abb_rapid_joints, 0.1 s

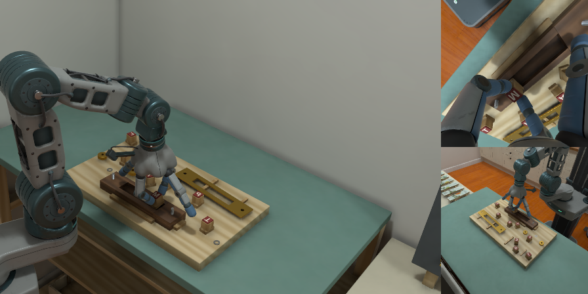R joints 10 -3 -13 134 -4 51 -14, 498 -44 91, 13 3 -99, 98 17 14, 20, tips 0 -20 158, 116 0 145, 0 19 158, -116 0 145. Torso joints 532. Camera -205 -935 956, 61 59 -53, 74 -67 10
MoveAbsJ [10.0,-3.2,-12.9,134.0,-4.1,51.4,-13.6], vmax, fine, tool0;
g_MoveTo 19.7;
Set_thumb [0.0,-19.9,157.6];
Set_index [115.8,0.0,144.9];
Set_middle [0.0,18.7,157.8];
Set_ring [-115.8,0.0,144.9];
Set_torso [532.1];

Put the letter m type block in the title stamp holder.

MoveAbsJ [9.8,-3.4,-12.2,133.5,-3.5,52.1,-13.7], vmax, fine, tool0;
g_MoveTo 5.1;
Set_thumb [0.0,-17.3,156.7];
Set_index [115.7,0.0,145.0];
Set_middle [0.0,14.2,156.0];
Set_ring [-115.7,0.0,145.0];
